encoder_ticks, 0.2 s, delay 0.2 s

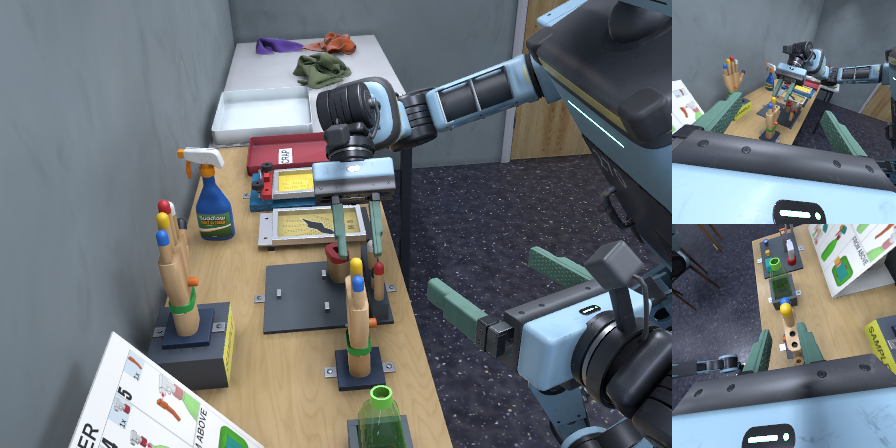R joints 98 18 -56 98 -97 72 -21, 515 73 192, 0 74 -68, 100 0 -1, 36. L joints 37 40 35 125 -61 78 -40, 414 308 305, 40 -91 -8, -91 -40 -6, 110. Torso joints 291. Base. Camera 574 744 636, -4 -86 -51, -100 7 -5
3158,2247,1410,3162,949,2867,1805,36,2470,2502,2442,3473,1354,2936,1596,110,291,0,0,2048

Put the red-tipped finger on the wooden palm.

3058,2380,1430,3274,966,2839,1748,36,2470,2502,2442,3473,1354,2936,1596,110,291,0,0,2048
